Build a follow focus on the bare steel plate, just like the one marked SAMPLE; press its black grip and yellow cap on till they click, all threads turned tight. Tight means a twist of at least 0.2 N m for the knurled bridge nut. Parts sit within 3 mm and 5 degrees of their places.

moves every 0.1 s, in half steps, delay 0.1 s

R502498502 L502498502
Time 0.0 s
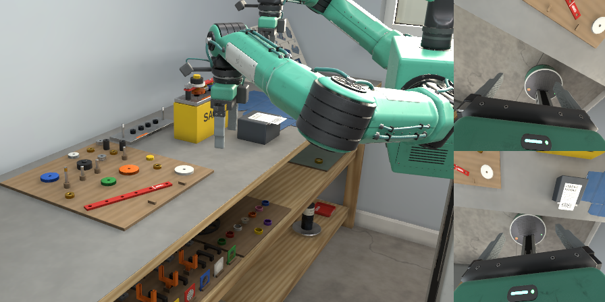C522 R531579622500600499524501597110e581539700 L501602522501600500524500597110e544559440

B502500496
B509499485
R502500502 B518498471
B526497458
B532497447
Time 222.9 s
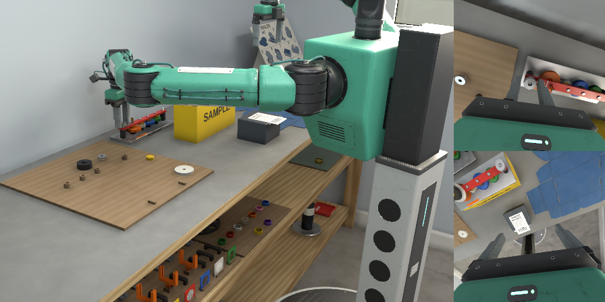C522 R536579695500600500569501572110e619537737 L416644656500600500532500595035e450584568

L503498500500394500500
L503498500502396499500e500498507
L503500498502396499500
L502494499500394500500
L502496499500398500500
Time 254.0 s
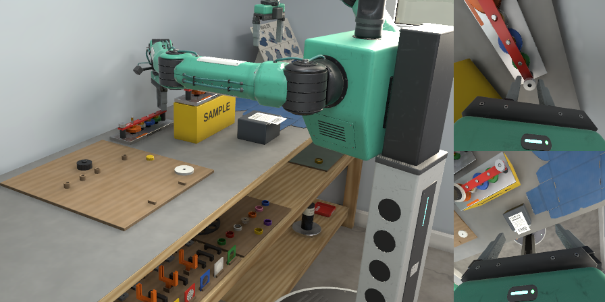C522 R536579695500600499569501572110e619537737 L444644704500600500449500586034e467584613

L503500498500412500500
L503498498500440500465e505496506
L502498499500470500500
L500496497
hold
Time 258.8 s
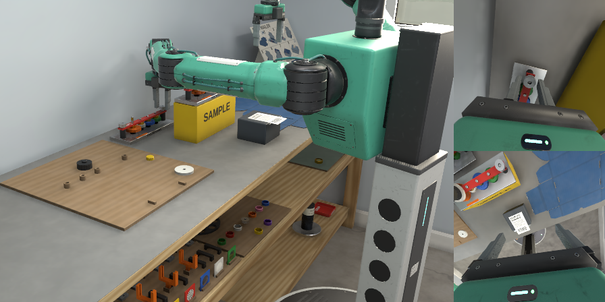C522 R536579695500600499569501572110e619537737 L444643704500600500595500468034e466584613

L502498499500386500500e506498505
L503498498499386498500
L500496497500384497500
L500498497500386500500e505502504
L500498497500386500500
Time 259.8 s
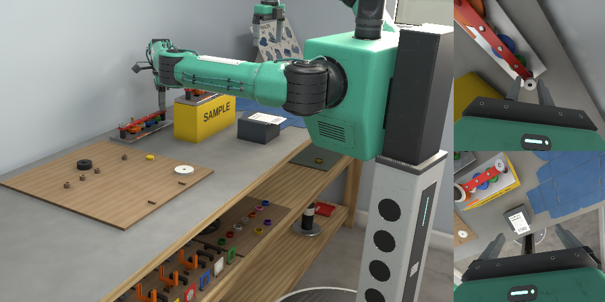C522 R536579695500600499570501572110e619537737 L444643704500600500469500595034e467583613

L503498498502390499500e503502508
L500498497500412500500
L500498497500440500465
L503500498500470500500
hold
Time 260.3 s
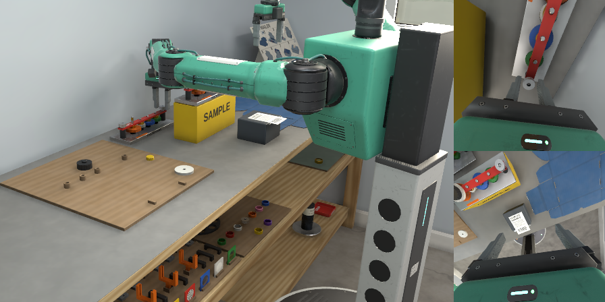C522 R536579695500600500569501572110e619537737 L444643704500600500407500536031e466584613

L500498497500500500500
L500498497500508500500
L500498497500550500500
L500498497501592502500e503498508
L500498497501610502500
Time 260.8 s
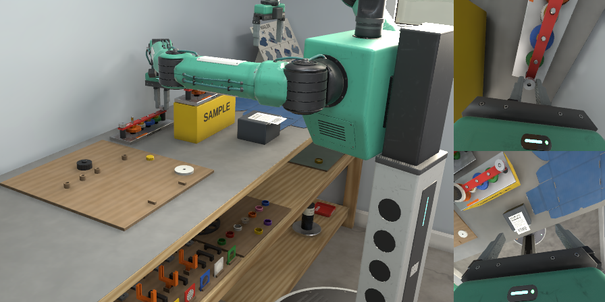C522 R536579695500600499570501572110e619537737 L444643704500600500412500548025e467584613

L500498497500614500500
L502498496500616500500e506502508
L502498496501616502500
L504498495501616502500
L504498495500614500500e506504508
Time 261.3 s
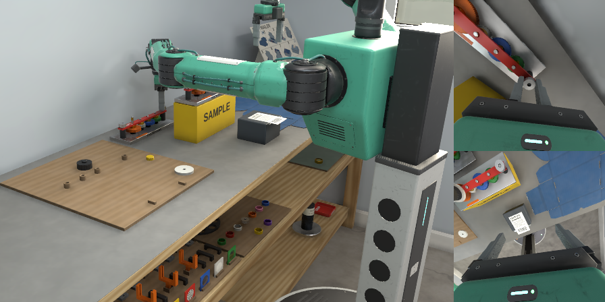C522 R536579696500600499569501572110e619537737 L444643705500600500501500600025e467584613

L502498493500614500500
L504498492500616500500
L503498490498616501500e504500509
L503498490498614501500e505498506
L500498490498614501500e506500511
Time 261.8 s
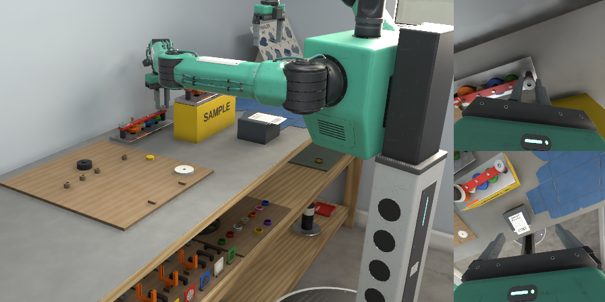C522 R536579696500600499570501572110e620537737 L444644705500600501590500544025e466584613

L500498490498614501500e505500506
L498498491498614501500e506502508
L498498491498616501500e506504508
L498498491498616501500e506500508
L497498492500610503500
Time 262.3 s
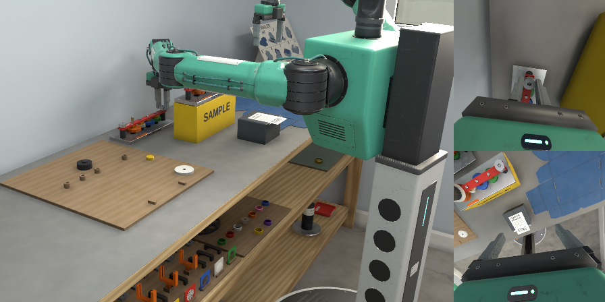C522 R536579696499600499570501572110e620537737 L444644705500600500580500439024e467584613

L497498492500586503500
L497498492500558500510
L497498492500530500500
hold
hold
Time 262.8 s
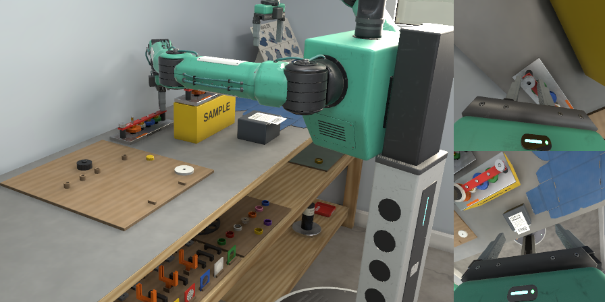C522 R536579695500600499569501572110e619537737 L444644704501600500522500402034e466584613

L502496499500492500500
L502496499500452500500
L502498499500408500500e505496506
L503500498500388500500
L502496496500384500500
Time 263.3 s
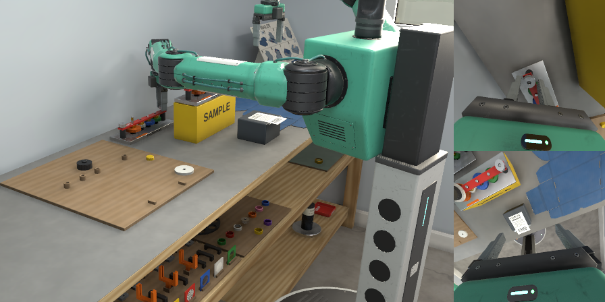C522 R536579695500600499570501572110e619537737 L444644704500600500555500416034e466584613

L502498496499384498500
L502498499499386498500e508502511
L502498499499386498500
L500498497500386500500
L502500496500384500500e503498508
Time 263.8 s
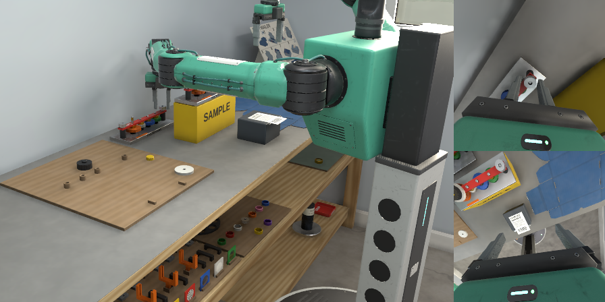C522 R536579695500600499569501572110e619537737 L444643705500600500599500511034e467584613

L500498497500384500500
L502496499500386500500
L503498498499386498500
L502498496499386498500e506500508
L500498497500386500500
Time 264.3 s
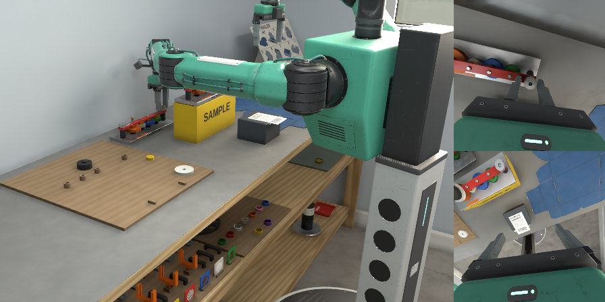C522 R536579695500600499569501572110e619537737 L444644704500600500535500594034e467584614

L502496499501384502500
L503498498500384500500
L500498497502386499500e503502508
L500498497502390499500
L500498497500412500500
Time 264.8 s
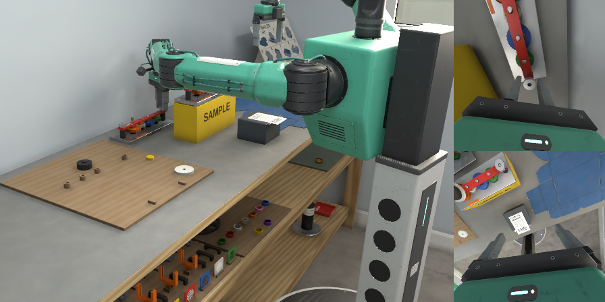C522 R536579695500600499569501572110e619537737 L444644704500600500432500573034e467584613

L503500498500440500465
L503496498500470500500
hold
hold
L500496497500500500500
